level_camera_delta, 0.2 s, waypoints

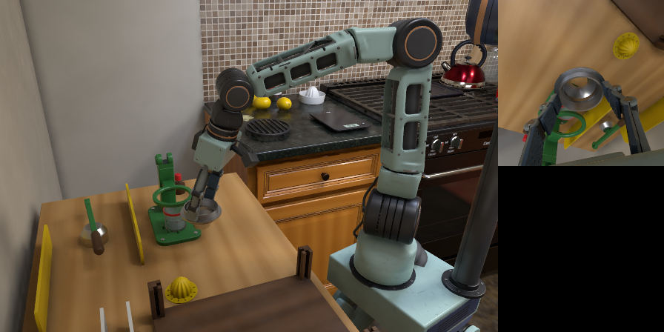R -102 475 792, -27 96 9, -33 0 -94, 76. Base. Camera 618, 0 43 90, 100 -1 0

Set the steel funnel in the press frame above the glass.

R475468527500506500492 B500500500
